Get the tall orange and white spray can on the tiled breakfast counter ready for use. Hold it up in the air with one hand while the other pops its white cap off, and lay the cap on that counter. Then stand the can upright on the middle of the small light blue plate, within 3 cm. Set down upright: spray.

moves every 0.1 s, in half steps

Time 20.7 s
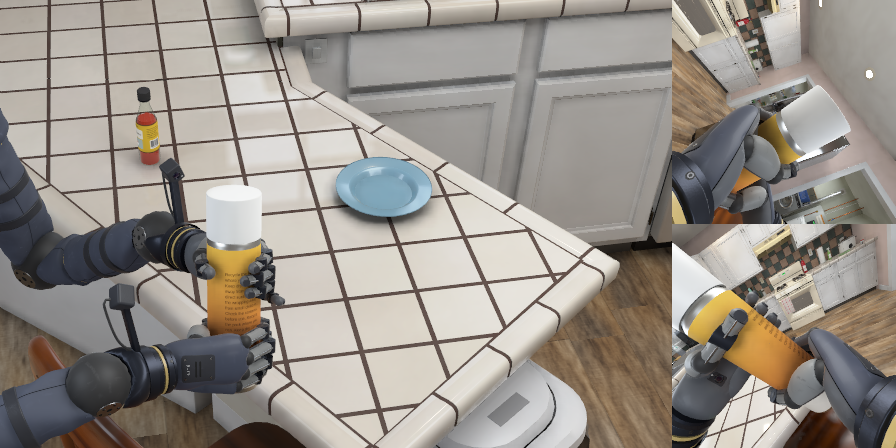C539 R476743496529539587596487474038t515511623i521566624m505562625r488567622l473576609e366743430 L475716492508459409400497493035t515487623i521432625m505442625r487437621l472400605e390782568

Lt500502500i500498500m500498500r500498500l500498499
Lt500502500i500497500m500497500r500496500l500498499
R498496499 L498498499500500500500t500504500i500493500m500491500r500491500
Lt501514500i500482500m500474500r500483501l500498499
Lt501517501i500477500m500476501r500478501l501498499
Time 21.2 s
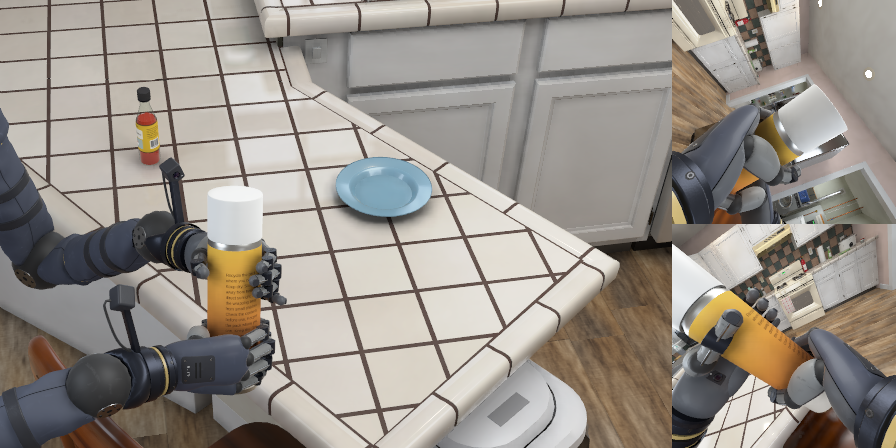C539 R476744496529539587596488474038t515511623i521566624m505562625r488567622l472576609e366743430 L475716492508459409400497493060t515496624i521418625m504425625r487423621l471397603e391782568

Rr500494498 L499500502t500510501i500486500r500482501
Lt500500501i500496500m500490500r500490500l500498499
L498502504t500501500i500496500m500488499r500490500
L497504512t500508499i500489500m500483500r500489500
L496506527503500499500t500507499r500490500e504496544
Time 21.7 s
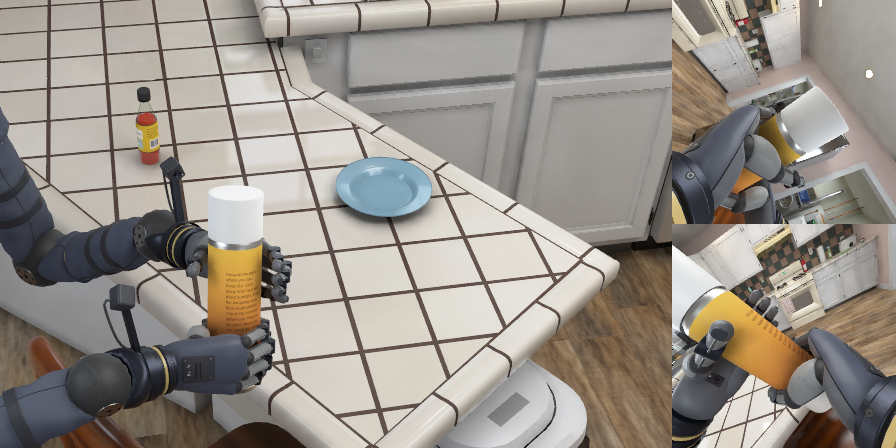C539 R476743496529539588596488474038t515511623i520566624m505562625r487567621l472576609e366743430 L475717493508459409400497493086t515505624i521404625m504404625r487404622l472395602e390782569

L495506544510500498500r500492500e508492570
L494500552519502498500
L494492546528504497500
L497486536534504498500
L498484528537502497500
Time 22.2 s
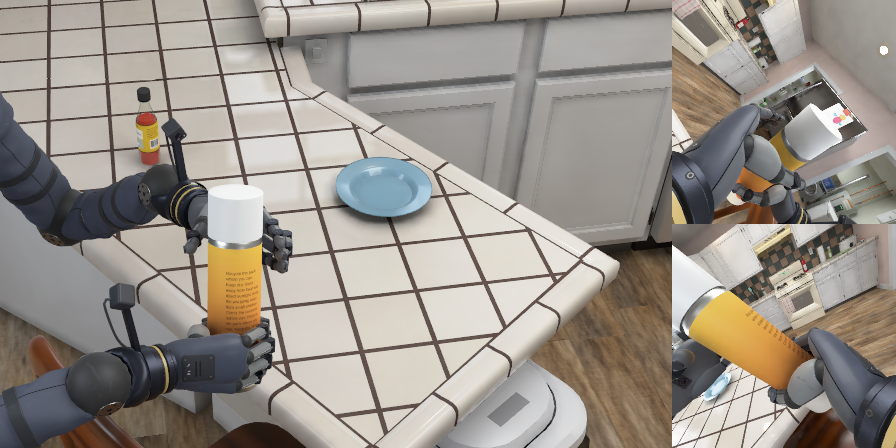C539 R476743496529539588596488474038t515511623i520566624m505562625r487567621l472576609e366743430 L474717505505482402400500495096t515509624i521397625m504397626r487396622l471395602e396777588

L497480525535502496500
L496478522535504496500
L497476521537504497500
L498472519537504495500
L499472517537504495500l500501501
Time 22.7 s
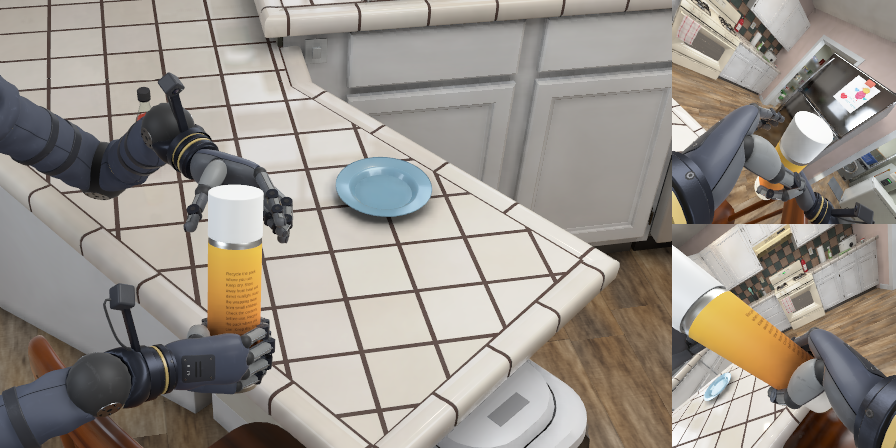C539 R476743496529539588596488474038t515511623i520566624m505562625r487567621l472576609e366743430 L473712510502512401400504498096t515509624i521397625m504397626r487396622l471395602e410764603

L498470514535504496500l501502501
L497470512535504496500
L498468510537504497500
L498468508537504497500
L498468505537502497500
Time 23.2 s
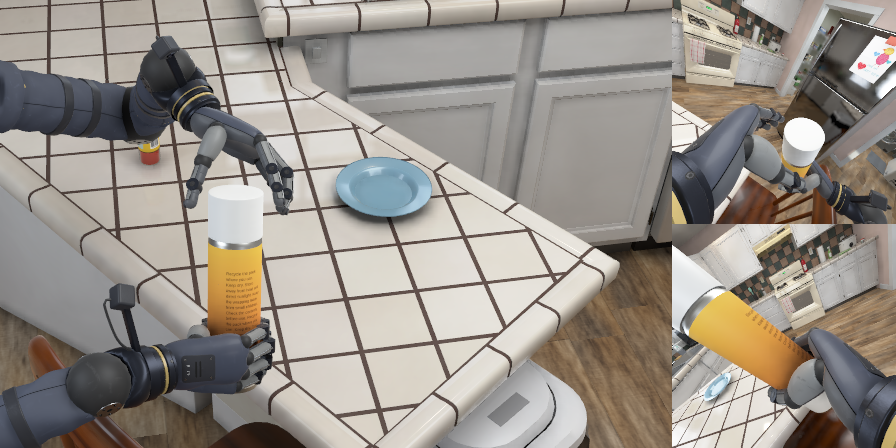C539 R476743496529539588596488474038t515511623i520566624m505562625r487567621l472576609e366743430 L473705514500548412400507504096t515509624i521397625m504397626r487396622l472397603e425742612

L498466504535502496500
L499466502535504496500
L498466499537504497500
L499466497537504495500
L499468493536504494500
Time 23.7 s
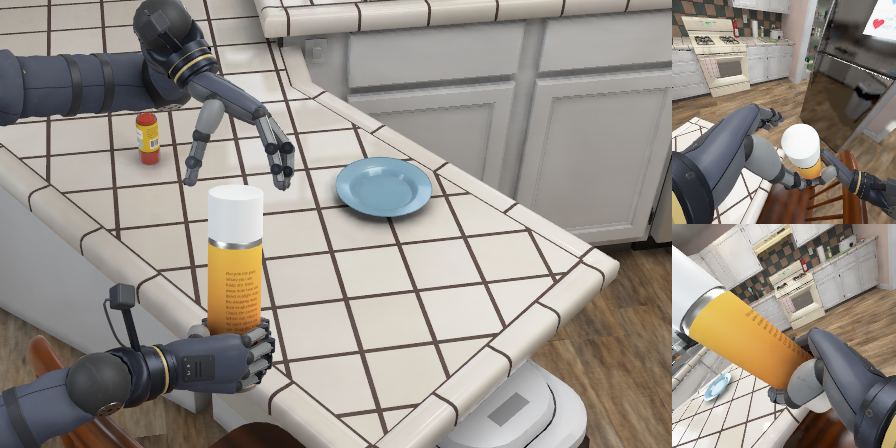C539 R476743496529539588596488474038t515511623i520566624m505562625r487567621l472576609e366743430 L473697515499575434401508510096t515509624i521397625m504397626r487396622l472397603e438722607

L500468487535504496500e542448447
L499470484534502498500
Rt501529496r501494498 L497476483530502496500
L497482483524502496500e519458463
L499488488516502499500e509464484
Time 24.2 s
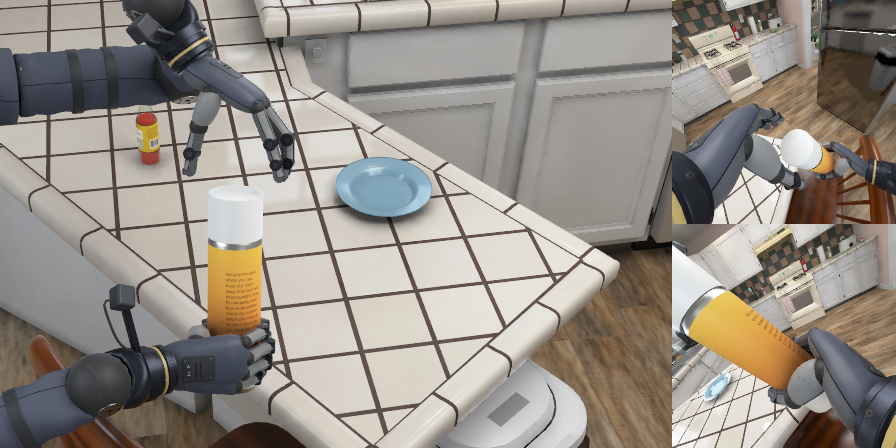C539 R476743496529539588596488474038t515511623i520566624m505562625r488567621l472576609e366743430 L473692512500590456401507514096t515509624i521397625m504397626r487396622l472397603e447709593

L498492495509502500500e505478489
Le502492496
hold
hold
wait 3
R498494499
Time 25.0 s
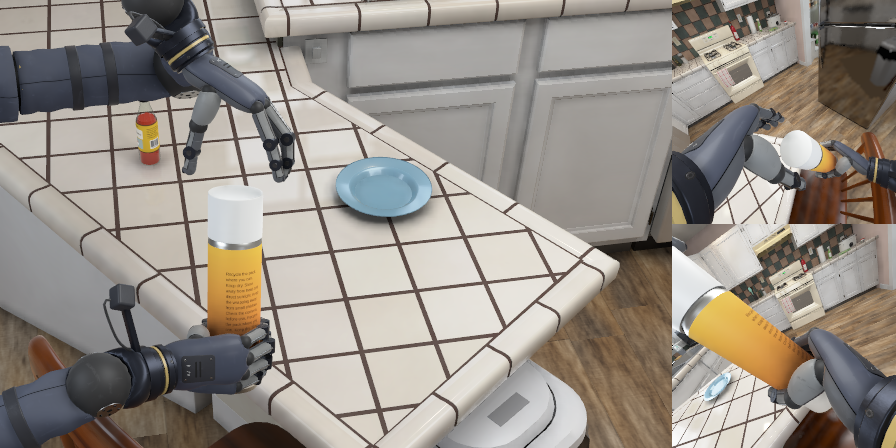C539 R476743496529539588596488474038t515511623i520566624m505562625r488567621l472576609e366743430 L473692511500591459401507515096t515509624i521397625m504397626r487396622l472397603e448706592

hold
hold
hold
L500504496t500496501i500503501r500504500l500502501
L501510489t500491502i500504501m500501500l500503502
L499522482502500501500t500497501m500503500r500502500l499500500
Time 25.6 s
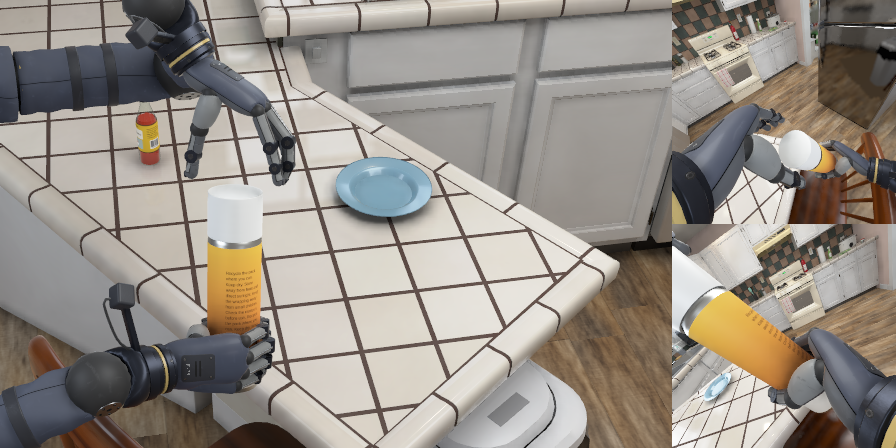C539 R476743496529539588596488474038t515511623i520566624m505562625r488567621l472576609e366743430 L474693510500591459401507515093t515506624i521400626m504397626r487399622l472399604e448707592

L499534478504500502500t500494501m500501500r500504500l500504502
L500540476t500484501i500507501m500504500
L498538479502500501500t500497500i500503500m500504500l500504502
L497528488t500501499i500502499r500504500
L499516493502502501500t500509499i500500499m500504500
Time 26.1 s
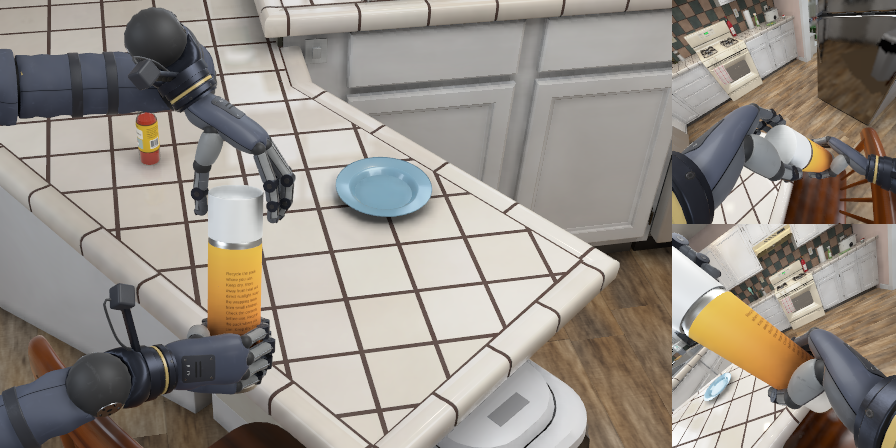C539 R476743496529539588596488474037t515511623i520566624m505562625r488567621l472576609e366743430 L474702505499592461401505515077t515496626i521406626m504402626r487403622l473405607e448711590

L497508497i500501499m500504500
L498502499500500500500t501487501i500505501
Lt500498500i500501500
Lt500494501i500504501m500502500r500505500l500504502
Lt500488500i500509500m500505500r500506500l500505502
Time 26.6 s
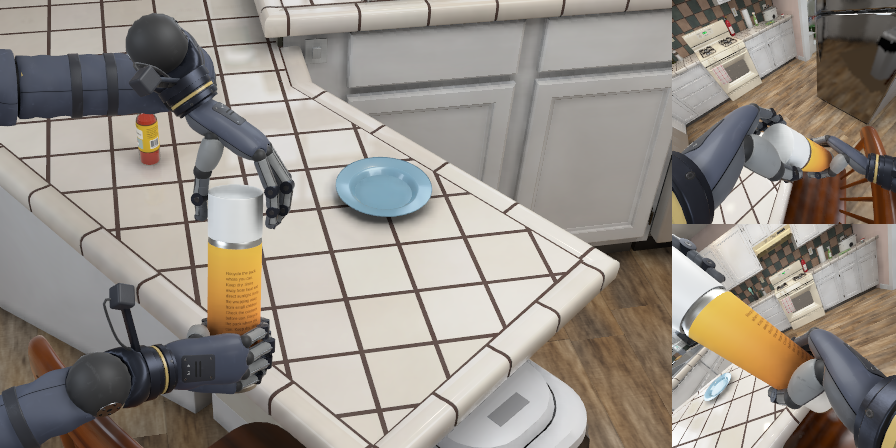C539 R476743496529539588596488474037t515511623i520566624m505562625r488567621l472576609e366743430 L474704504498592462401504516074t515497625i521408626m505406626r487407622l472405607e448711590

Lt501471498i499517500m500509500
Lt502467496i499518499m500510499
Lt502470494i499518498m500510499r500502500l500502500
Lt502469493i500520497m500510498r500505500l500505500
Li500521497
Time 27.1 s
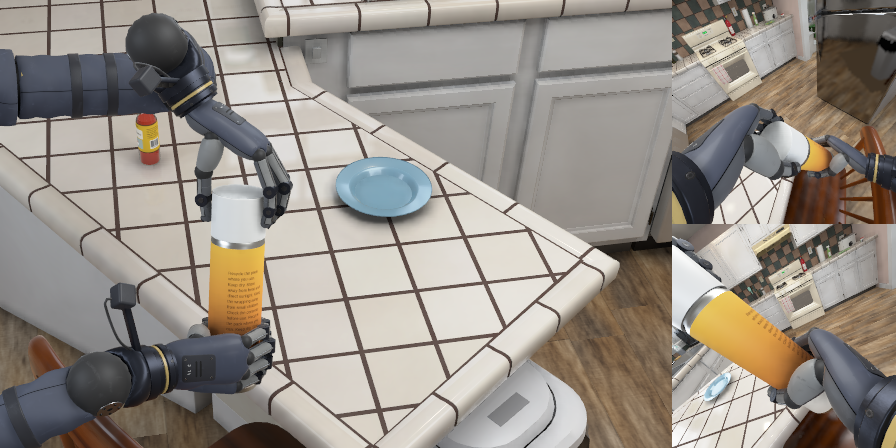C539 R476743496529539588596489474037t516512623i520566624m505562625r488566621l472575609e366743430 L474704504498592462401504516059t515488626i521414626m504412625r488413622l472412609e448711590

Lt502468492i500523497m500512498r500506500l500505500
Lt502467492i499522497
Rt499528497 Lm500511499
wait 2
L497492503
L498486505
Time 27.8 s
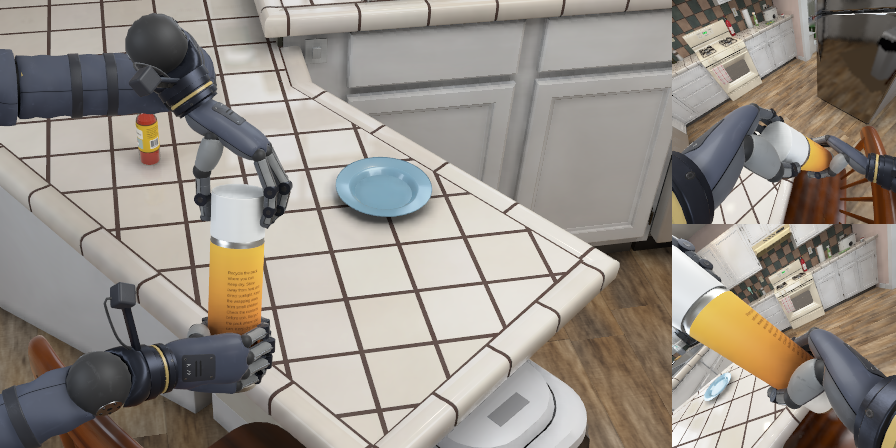C539 R476743496529539588596489474038t515511624i520566624m505562625r488566621l473575609e366743430 L474703504498592462401505516059t515488625i521415626m504413625r487418622l472417609e448711590

L498476508
L499472511r500505499
L499460517
L499450522e500468509
L498454519e499460513
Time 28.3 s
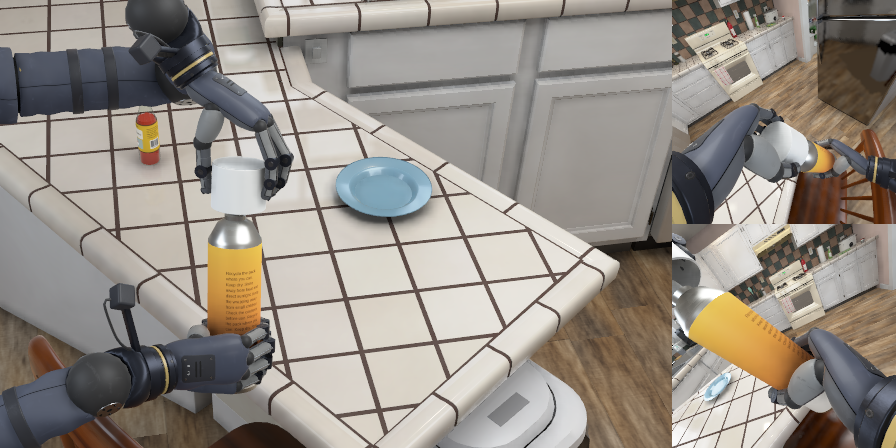C539 R476743496529539588596488474038t514511624i520566624m505562625r488566621l473576609e366743430 L474694508498592462401505516059t516489625i521415626m504413625r487420621l472417609e449706590

L498466514e498470508
L499482506e500486504
Rt502530496i500480494
hold
L497498501
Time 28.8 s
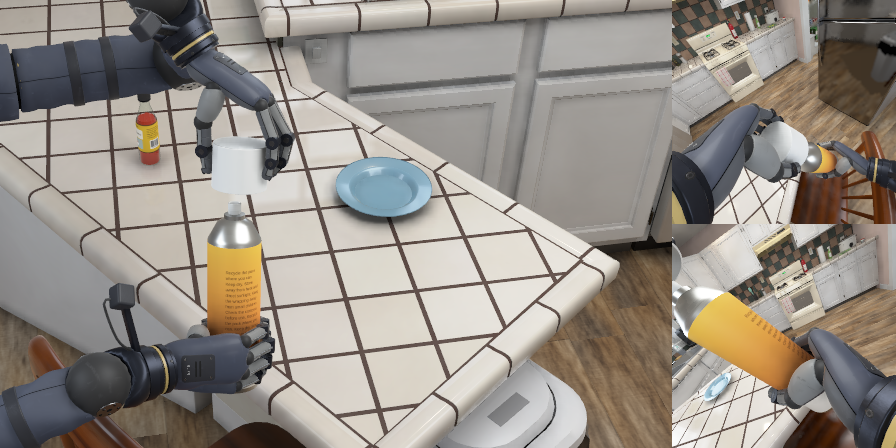C539 R476743496529539588596488474038t514511623i521566624m505562625r488567621l473576609e366743430 L474690510498592462401504516059t516489625i521415626m504413625r487420621l472417609e448702591

hold
hold
Lt501466492
L497498501
hold
hold
